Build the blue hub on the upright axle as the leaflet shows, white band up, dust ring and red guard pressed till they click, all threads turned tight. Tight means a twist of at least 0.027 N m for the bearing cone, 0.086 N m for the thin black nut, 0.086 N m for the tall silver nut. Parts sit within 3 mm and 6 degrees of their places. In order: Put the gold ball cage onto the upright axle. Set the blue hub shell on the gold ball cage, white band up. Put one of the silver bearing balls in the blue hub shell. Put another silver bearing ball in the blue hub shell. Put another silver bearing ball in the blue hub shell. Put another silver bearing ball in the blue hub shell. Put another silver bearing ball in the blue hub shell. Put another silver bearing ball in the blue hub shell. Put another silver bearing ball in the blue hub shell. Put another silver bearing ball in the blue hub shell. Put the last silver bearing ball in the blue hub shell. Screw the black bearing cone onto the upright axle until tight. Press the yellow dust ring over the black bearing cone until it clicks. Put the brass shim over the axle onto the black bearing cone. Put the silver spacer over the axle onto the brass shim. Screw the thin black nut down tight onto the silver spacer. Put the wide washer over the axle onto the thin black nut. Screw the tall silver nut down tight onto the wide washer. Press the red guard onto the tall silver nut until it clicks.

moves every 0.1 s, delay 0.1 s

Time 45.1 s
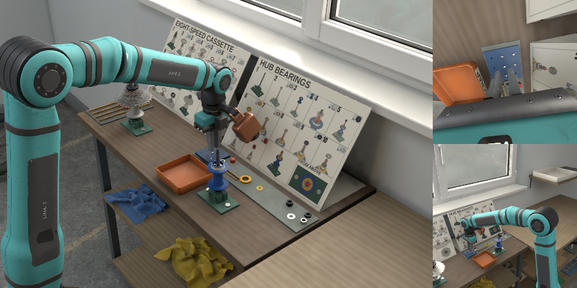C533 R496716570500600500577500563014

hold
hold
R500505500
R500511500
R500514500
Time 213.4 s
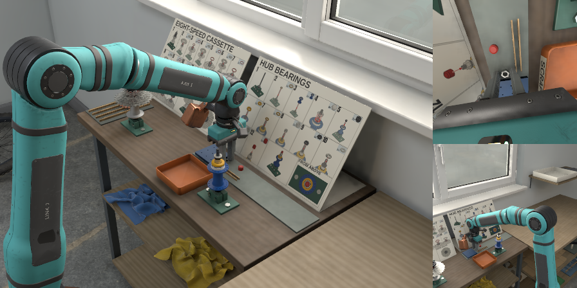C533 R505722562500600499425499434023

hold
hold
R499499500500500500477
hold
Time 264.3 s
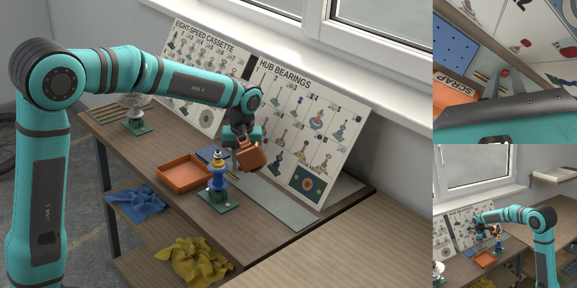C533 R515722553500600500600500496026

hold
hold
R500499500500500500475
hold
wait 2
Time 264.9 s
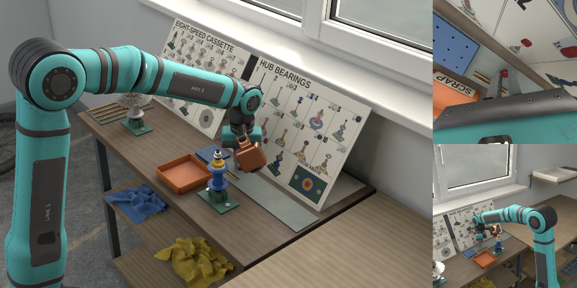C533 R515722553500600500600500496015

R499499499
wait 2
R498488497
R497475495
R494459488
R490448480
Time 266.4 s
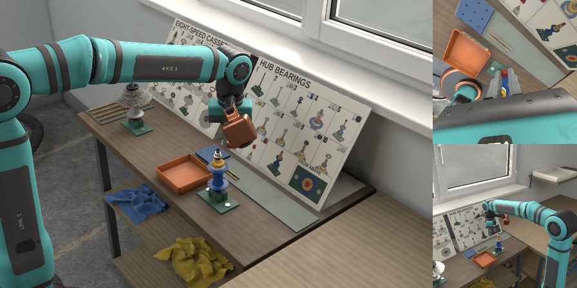C533 R505689533500600501600500496015

R480474462
R484486470
R490495481
hold
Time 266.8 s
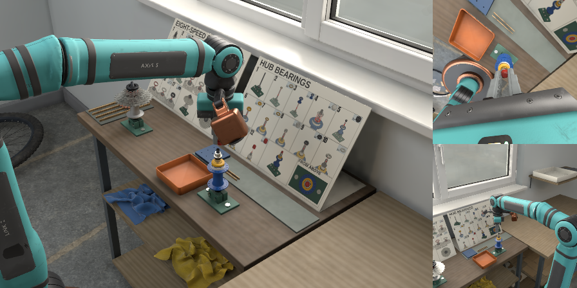C533 R499680521500600501600500496015

hold
hold
hold
R499503500
R500507500
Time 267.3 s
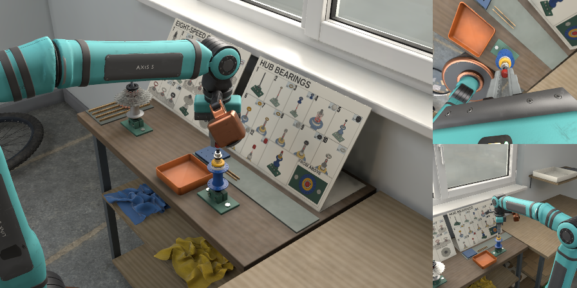C533 R498679519500600500600500496015

R500511500
R500512500
R499511499
R499510499
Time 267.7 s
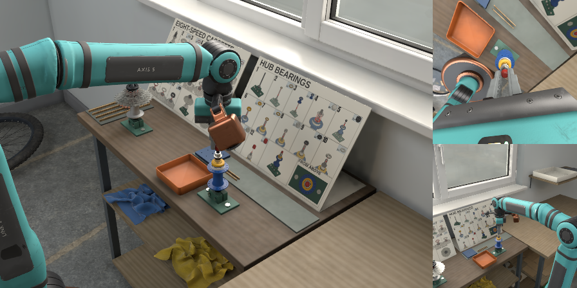C533 R498682519500600500600500496015

R499507500
hold
hold
hold
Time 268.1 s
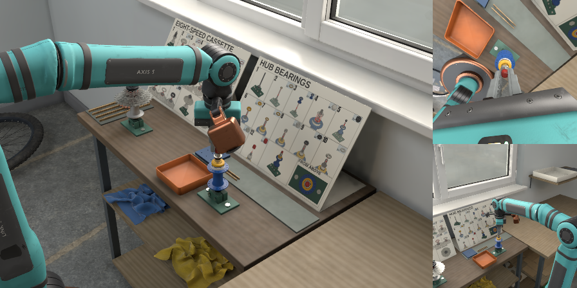C533 R498684519500600500600500496015

R499502500
R499499500
R499497500
R499496500
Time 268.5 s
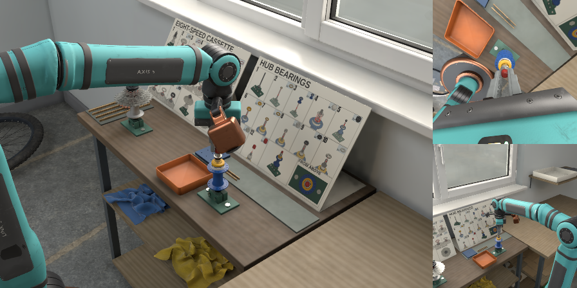C533 R498684519500600500600500496015

R499495500500500500500
hold
hold
hold
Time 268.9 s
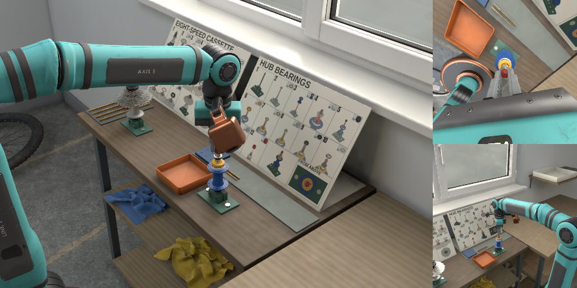C533 R498684519500600500600500496015

R499495500500500500512
hold
hold
hold
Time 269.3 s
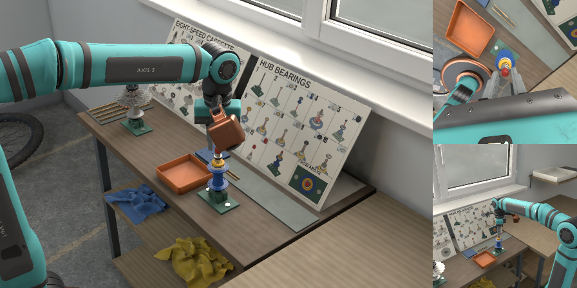C533 R498682519500600500600500496027

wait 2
R499491499
R499480499
R499465499
R499455500
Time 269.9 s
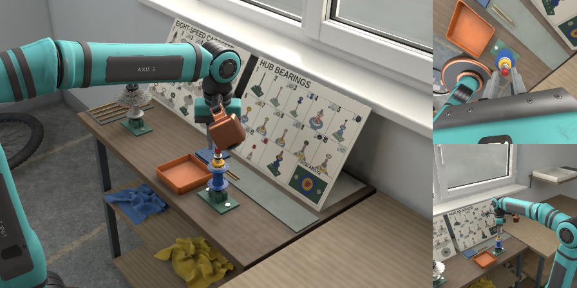C533 R498681519500600500600500496027

R499454500
R499461500
R499474499
hold
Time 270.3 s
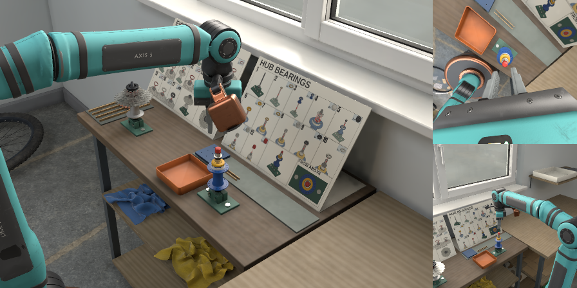C533 R498668519500600500600500496027

hold
R499497500
hold
hold
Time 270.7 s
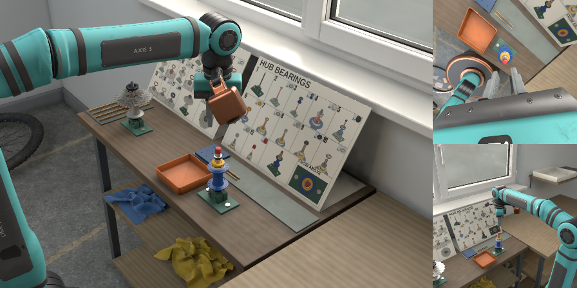C533 R498665519500600500600500496027

hold
hold
hold
hold
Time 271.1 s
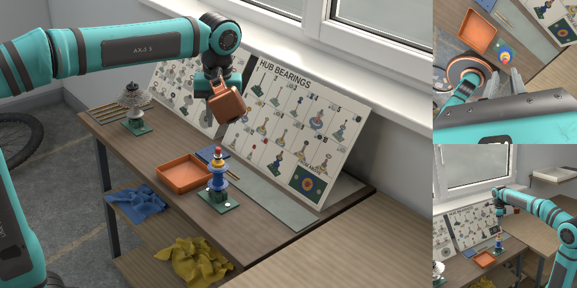C533 R498665519500600500600500496027

hold
hold
hold
hold
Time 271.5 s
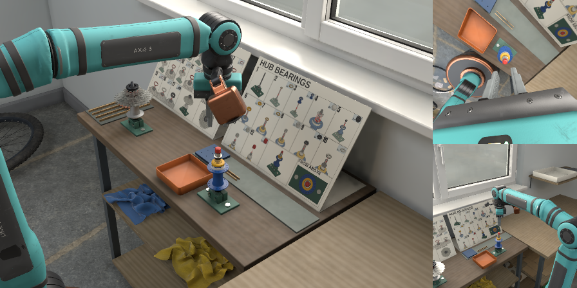C533 R498665519500600500600500496027

done
